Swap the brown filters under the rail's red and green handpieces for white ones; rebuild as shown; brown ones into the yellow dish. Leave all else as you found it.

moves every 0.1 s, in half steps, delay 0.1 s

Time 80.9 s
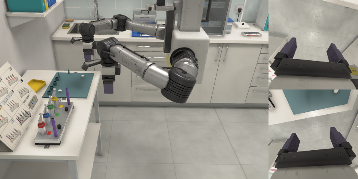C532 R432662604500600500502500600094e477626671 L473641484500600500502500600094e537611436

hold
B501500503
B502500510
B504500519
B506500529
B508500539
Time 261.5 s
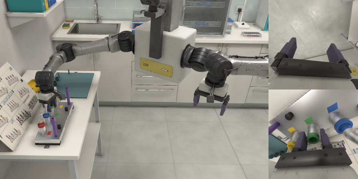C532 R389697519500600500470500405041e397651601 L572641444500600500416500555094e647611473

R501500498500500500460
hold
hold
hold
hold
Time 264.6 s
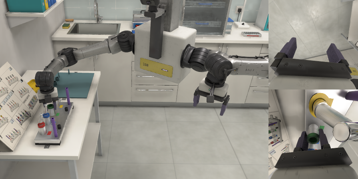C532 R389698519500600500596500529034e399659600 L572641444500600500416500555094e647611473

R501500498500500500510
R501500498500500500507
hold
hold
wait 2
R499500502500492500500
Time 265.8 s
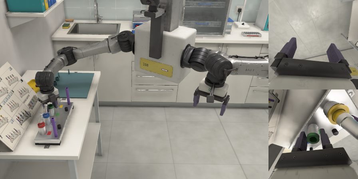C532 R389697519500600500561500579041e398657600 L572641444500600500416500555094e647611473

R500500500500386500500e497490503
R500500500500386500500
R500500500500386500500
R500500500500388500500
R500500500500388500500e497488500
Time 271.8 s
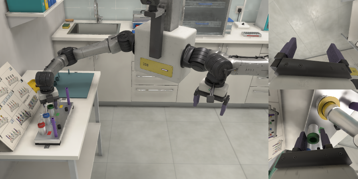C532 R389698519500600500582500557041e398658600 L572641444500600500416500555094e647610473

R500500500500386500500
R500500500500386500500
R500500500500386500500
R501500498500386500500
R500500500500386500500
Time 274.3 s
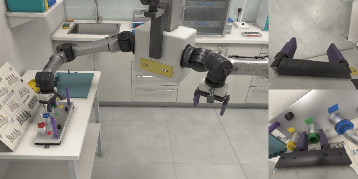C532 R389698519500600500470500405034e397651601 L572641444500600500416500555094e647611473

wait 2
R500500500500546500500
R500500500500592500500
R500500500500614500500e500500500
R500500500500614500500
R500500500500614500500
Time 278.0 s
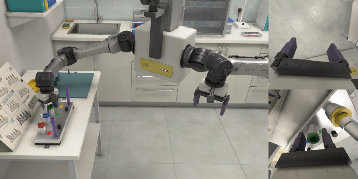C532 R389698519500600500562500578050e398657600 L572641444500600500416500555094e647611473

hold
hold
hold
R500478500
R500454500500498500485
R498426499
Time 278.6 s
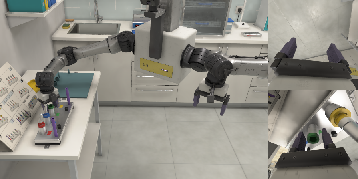C532 R389697519500600500562500578050e398657600 L572641444500600500416500555094e647611473

R499410502500498500500
R496404512500498500500
R490416531
R479444560500498500500e494468549
R470474584500496500500e497474577
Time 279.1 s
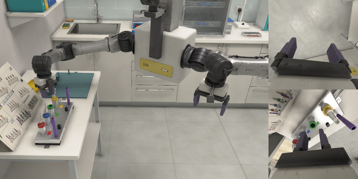C532 R388675522500600500561501579035e396649601 L572641444500600500416500555094e647611473

R466494599e502482592
R466502602501498498500e509484597
R464502602501498498500
R464502602501496498500
R464502602500496500500
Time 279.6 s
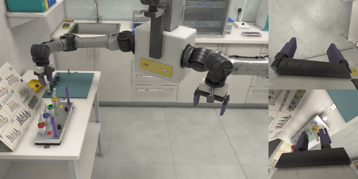C532 R379672546500600500559500581035e397643624 L572641444500600500416500555094e647611473

R464506602
R466518599500498500500
R468530593500498500500
R475550575500496500500
R481562555
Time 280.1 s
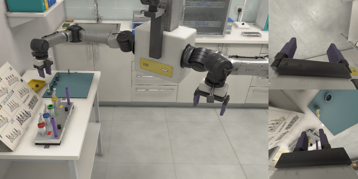C532 R370676572500600500557500582035e404636646 L572641444500600500416500555094e647611473

R490558528
R496540512
R499522502
hold
hold
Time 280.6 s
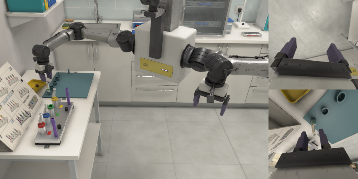C532 R367688580500600500555500583035e407635651 L572641444500600500416500555094e647611473

hold
R500520500
R500542500
R502564501
R500568500
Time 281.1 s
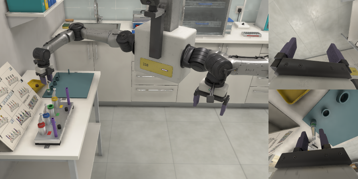C532 R367693580500600500556500583035e407635651 L572641444500600500416500555094e647611473

R500556500
R500536500
R499516502
R499506502
hold
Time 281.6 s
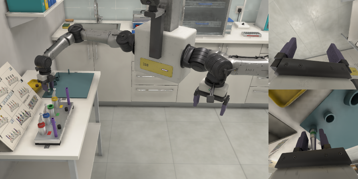C532 R367704580500600500556500583035e406638649 L572641444500600500416500555094e647611473

R500500500500500500465
hold
hold
hold
hold
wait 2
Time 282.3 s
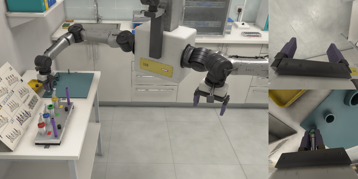C532 R367704580500600500556500583017e406638649 L572641444500600500416500555094e647611473

hold
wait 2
R500478500
R501452498500498500500
R503424490500492500500
R506408477500486500500
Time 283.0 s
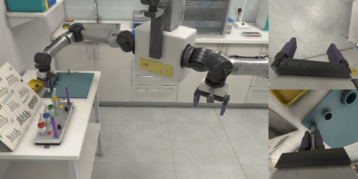C532 R368698580500600500555500584016e406637650 L572641444500600500416500555094e647611473

R514408457500480500500
R522420438501478498500
R528440417501476498500
R531458404500478500500e470526426
R535472400500478500500e470522414
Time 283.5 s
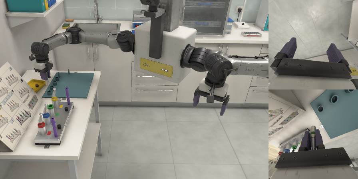C532 R373677565500600500538500593016e403639643 L572641444500600500416500555094e647610473

R536478398500478500500
R535484397500476500500
R535486397500476500500
R536490395500478500500
R536496398500478500500
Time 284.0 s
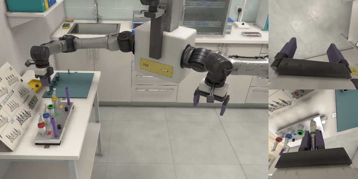C532 R382672538500600500518500598016e396645619 L572641444500600500416500555094e647611473

R533516408499478502500
R526534423499480502500
R517542454500486500500
R508536481
R500522497500498500500
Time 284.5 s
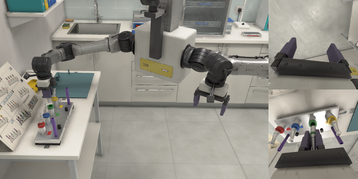C532 R389679519500600501502499600016e397650599 L572641444500600500416500555094e647611473

hold
hold
hold
R500516500
R499532502
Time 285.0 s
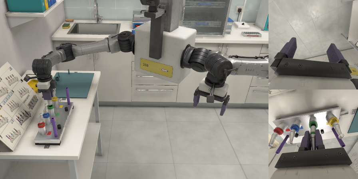C532 R389681519500600500502500600016e397651598 L572641444500600500416500555094e647611473

R500540500
R500538500
R500532500
R500522500
R500510500
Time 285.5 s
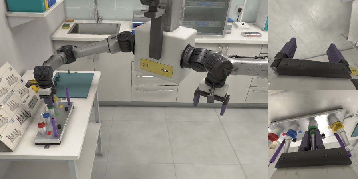C532 R389690519500600501502499600016e397654599 L572641444500600500416500555094e647611473

hold
hold
R500500500500500500519
hold
hold
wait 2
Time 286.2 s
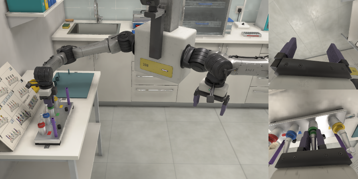C532 R389691519500600501502499600026e398655599 L572641444500600500416500555094e647611473

hold
hold
hold
R500480500e497484500
R500456500
R497430500
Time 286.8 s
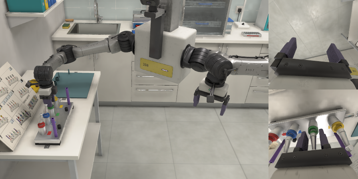C532 R389688519500600501502499600035e397654599 L572641444500600500416500555094e647611473

R502420501500500500535
R514410499e495460491
R532412498e493440492
R561434498e494444501
R585464500e497468500
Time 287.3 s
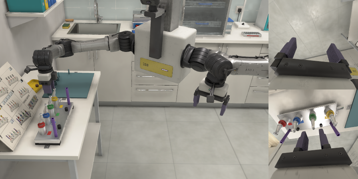C532 R393667519500600500502500600037e396644598 L572641444500600500416500555094e647610473

R584486498e499484494
R564492498e499480494
R532498498
hold
hold
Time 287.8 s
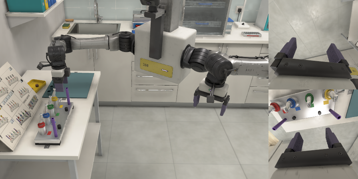C532 R409663519500600500502500600070e396637597 L572641444500600500416500555094e647611473

hold
hold
hold
hold
hold
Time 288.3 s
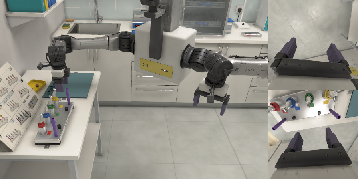C532 R409663519500600500502500600070e396637597 L572641444500600500416500555094e647611473

hold
hold
hold
hold
hold
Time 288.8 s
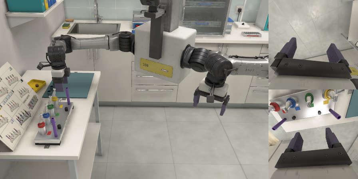C532 R409663519500600500502500600070e396637597 L572641444500600500416500555094e647611473

done
